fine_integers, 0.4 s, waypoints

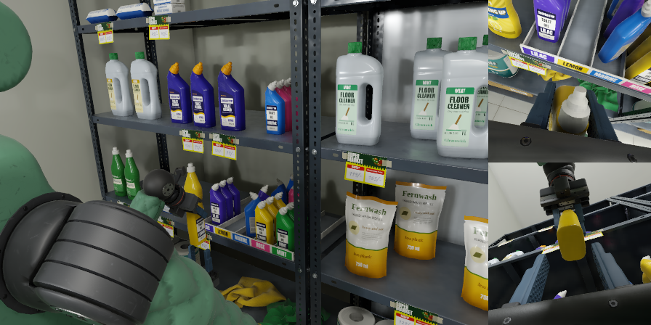R 745 63 -1, 0 0 100, -16 -99 0, 55. L 756 60 127, 70 -11 -70, -16 -99 0, 36. Base. Camera -236 -583 642, 86 41 -29, 41 -91 -6
74521,6301,-146,7,61,29810,5513,75602,6014,12701,28320,-2207,11839,3575,0,0,0

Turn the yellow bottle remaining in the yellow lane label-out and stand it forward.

74438,5908,6715,-41,-4,29000,5512,75582,5895,12745,28320,-2207,11841,2603,-7,-3,-1
